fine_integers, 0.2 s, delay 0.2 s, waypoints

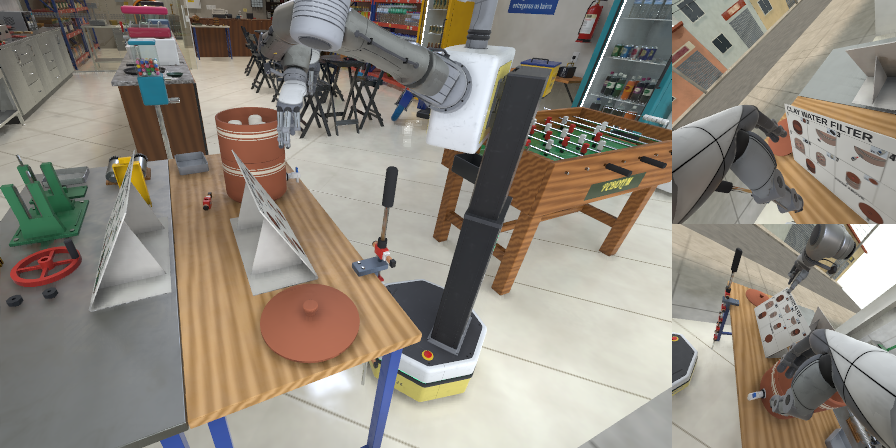R 645 18 1189, 0 0 -100, -27 96 0, 36, tips 14 25 134, 25 77 136, 6 77 136, -11 43 71. L 421 448 1161, 0 0 -100, 49 -87 0, 90, tips 10 2 134, 25 -104 137, 7 -104 136, -11 -44 71. Base. Camera -190 1180 1481, 43 -72 -54, -85 -53 4
64535,1758,118882,-4209,31110,20,3575,1432,2478,13419,2527,7689,13553,644,7657,13554,-1065,4347,7127,42052,44795,116066,-30339,-8033,-3,8984,996,219,13382,2520,-10393,13734,681,-10376,13554,-1054,-4370,7079,0,0,0

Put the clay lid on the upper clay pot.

64500,1818,118899,-4211,31107,9,3559,1464,2492,13428,2515,7734,13500,645,7651,13558,-1064,4347,7137,39329,47658,115442,-29290,-11290,24,7418,1196,-881,13382,2532,-10048,13587,681,-9376,13554,-1052,-4367,7037,-3,2,-1
